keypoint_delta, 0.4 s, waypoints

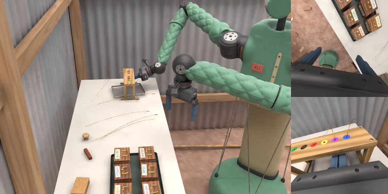R -100 868 1810, -93 36 -7, -8 1 100, 2. L 146 647 1033, 0 100 0, -76 0 65, 110. Camera 1740, 0 49 87, 100 0 0

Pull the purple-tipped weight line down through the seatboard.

R495513499519536486516536516 L500500500500500500500501500
